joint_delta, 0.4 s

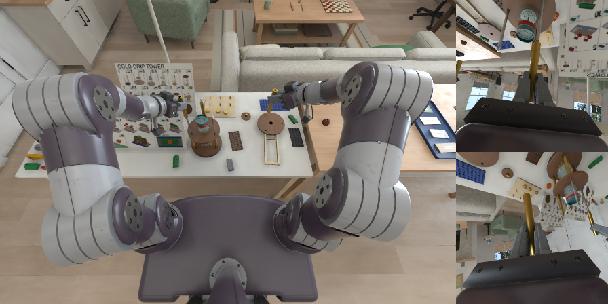R joints 18 3 52 83 76 45 -121, 529 -178 1094, 54 54 -65, -71 71 1, 15. L joints 15 -8 58 95 97 32 -132, 506 181 1083, 66 -38 -65, 50 87 1, 15. Torso joints 772. Base. Head 0 62. Camera 7 0 1628, 47 0 -88, 0 -100 0

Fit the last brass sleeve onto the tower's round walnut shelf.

R500500500500500500500493 L501525593434578511406494 B500500500
